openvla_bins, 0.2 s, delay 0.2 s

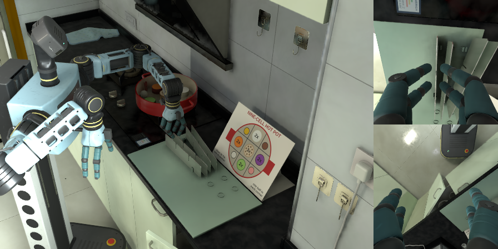R -275 111 1360, 0 82 58, 18 -57 80, 112, tips 19 -66 131, 19 66 131, -19 66 131, -19 -66 131. L -56 32 1848, 0 82 58, 82 -33 47, 13, tips 19 15 131, 19 -15 131, -19 -15 131, -19 15 131. Base. Camera 1213, 0 -82 -58

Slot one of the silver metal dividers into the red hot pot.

128 128 128 128 128 128 255 128 128 128 128 128 128 128 128 128 128 128 128 137 144 121 129 130 128 31 128 128 128 128 128 128 128 128 128 128 128 128 128 128 128
